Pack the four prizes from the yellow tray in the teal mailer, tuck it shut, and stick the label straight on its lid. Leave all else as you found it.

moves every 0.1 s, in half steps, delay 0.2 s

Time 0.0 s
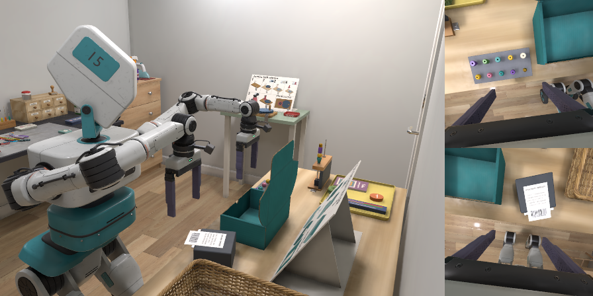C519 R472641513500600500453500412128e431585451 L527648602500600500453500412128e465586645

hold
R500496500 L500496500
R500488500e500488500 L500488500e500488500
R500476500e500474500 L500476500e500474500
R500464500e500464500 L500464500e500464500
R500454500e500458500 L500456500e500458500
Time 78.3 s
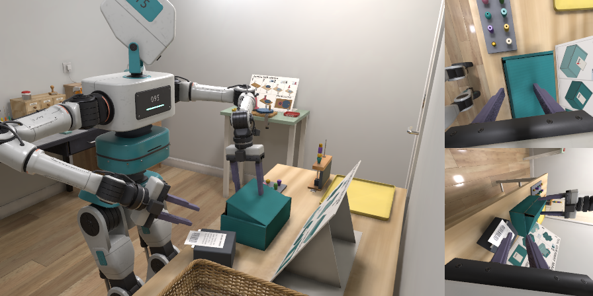C519 R479639493575548545542412523037e360574466 L526648553514599493587485453079e523575632

R456510501523510478500e483506507 L493520505507500513500
R463506501518510480500e495502502 L494524503506500510500
R479504500511506488500 L495526504
L496520503
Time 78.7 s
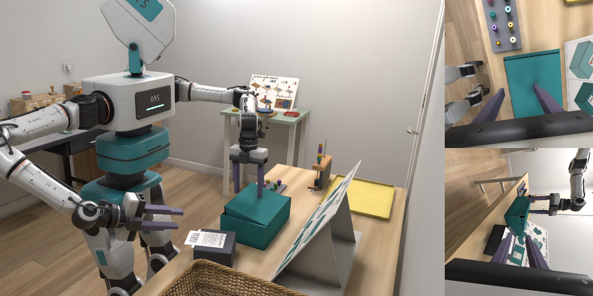C519 R469641493584526547529404502037e355575468 L525650553503600498588497453079e522576630

L498512504
L502500501502500501488
L516478500
L537456495499500502460
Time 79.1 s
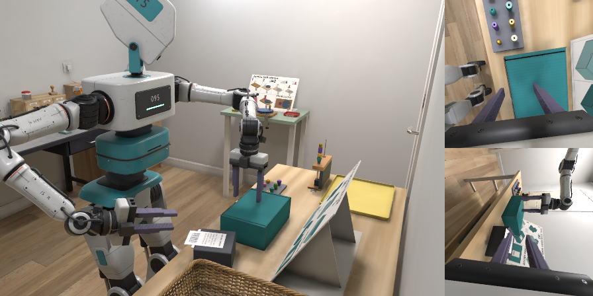C519 R466642493587519545524403496037e355575468 L524653554501600499588499452079e522578629

L569448490499500502460
L593454487500500500460
L586468487500500500463e493478467
L564480491
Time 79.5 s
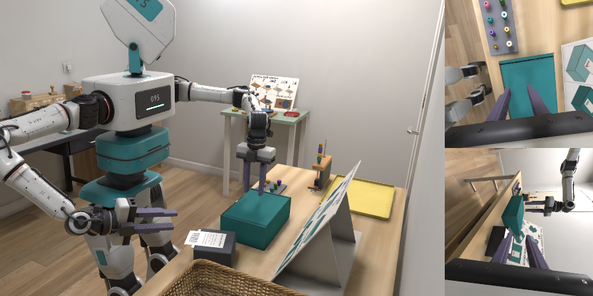C519 R466642493587520546524403496037e355575468 L533646553500600500588500452037e522575627

L534490496
hold
hold
hold
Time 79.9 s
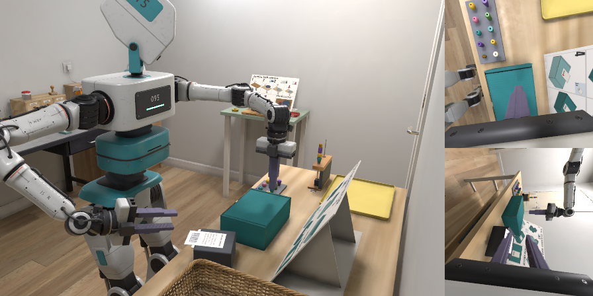C519 R466642493587520546524403496037e355575468 L547641551499600500588501452000e520572621

R503526499
R504552500
R514554499
R524542497e541524488
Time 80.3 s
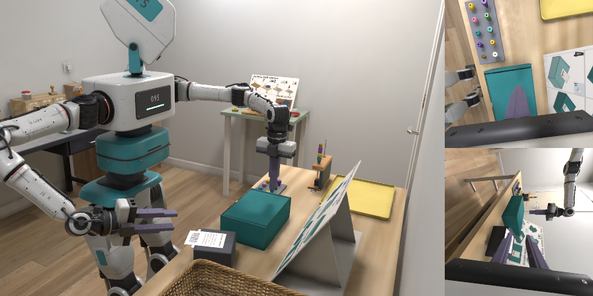C519 R467644493587520546524403496037e357576468 L547641551500600500588500452000e520572621

R539528496
R547518493
R545510492
R533508493
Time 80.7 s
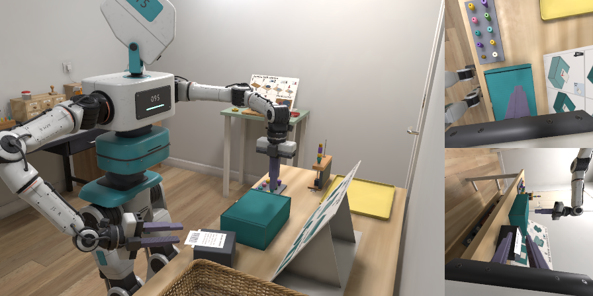C519 R472653493587519546524403496037e367581464 L547641551500600500588500452000e520572621

R518506496
R505502498
hold
R500498500500500500463
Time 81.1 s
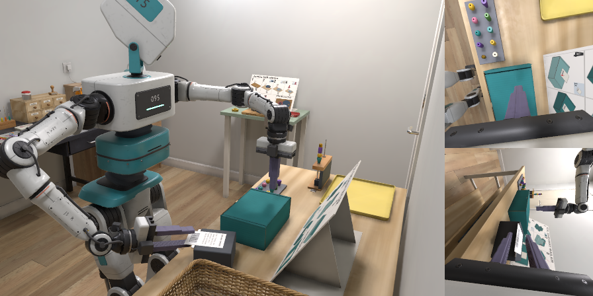C519 R479655492587519546524403496037e373584463 L547641551500600500588500452000e520572621

hold
hold
hold
hold
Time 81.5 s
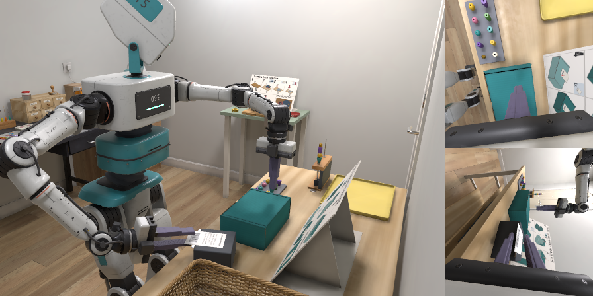C519 R479655492587519546524403496018e373584463 L547641551500600500588500452000e520572621

hold
R497502501
R496486500
R493468501498502499500
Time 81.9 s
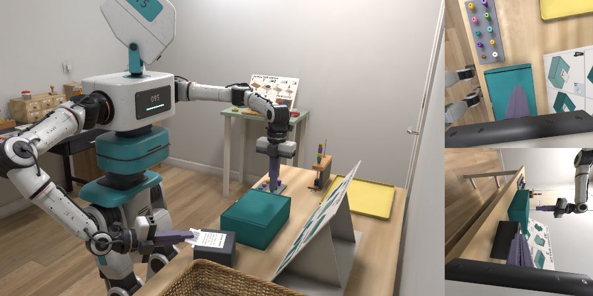C519 R479654492587519546523403496000e373584463 L547641551500600500588500452000e520572621

R490456501498502495500
R493452501499500493500 L500498500
R495454502500498491500
R495460502499498490500
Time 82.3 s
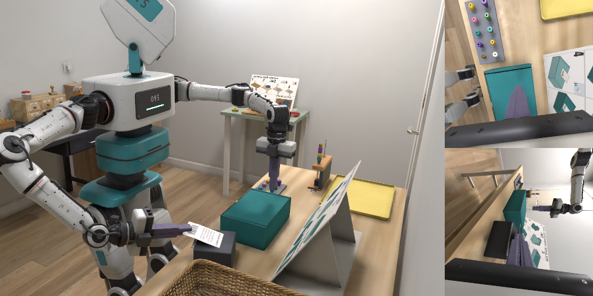C519 R478647492588518545521402497000e368581464 L547641551500600500588500452000e520572621

R497476501499500493500
R500492500
hold
hold
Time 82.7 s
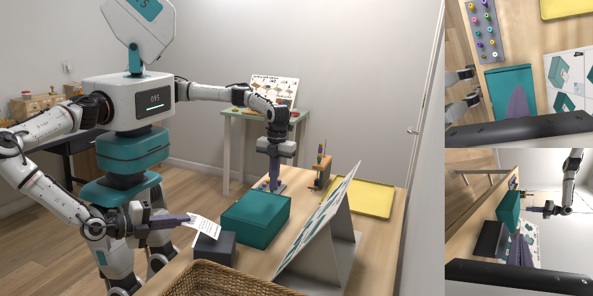C519 R477641492588513545516401498000e364579465 L547641551500600500588500452000e520572621

R522496523498508499500
R543490546499516497500
R557490563499518497500
R564490566500518496500
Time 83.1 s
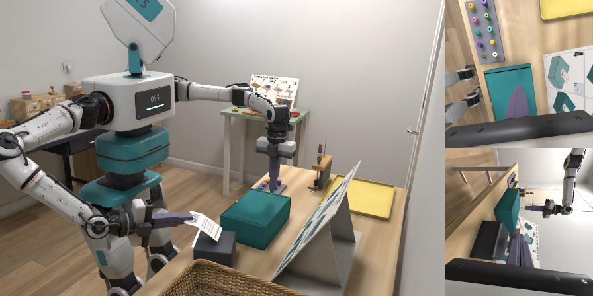C519 R480640495590513542515401497000e365579465 L547641551500600500588500452000e520572621

R574490574499518493500
R585490578500516491500e584560495
R591492583500514491500e603566503
R593494584499514493500e612568515
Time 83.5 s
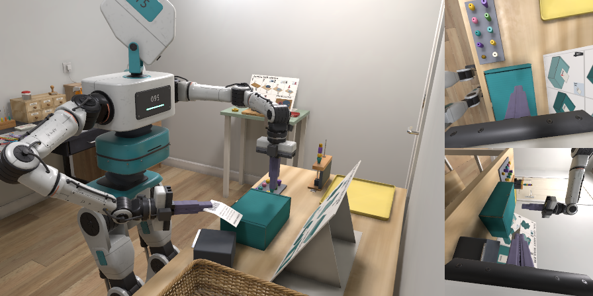C519 R495637511595508530510401495000e374587463 L547641551500600500588500452000e520572621

R585498587499516497500e615564528
R573504592498518504500e618558538
R557512580498516508500 L495502488
R538524557498512508500 L488504468
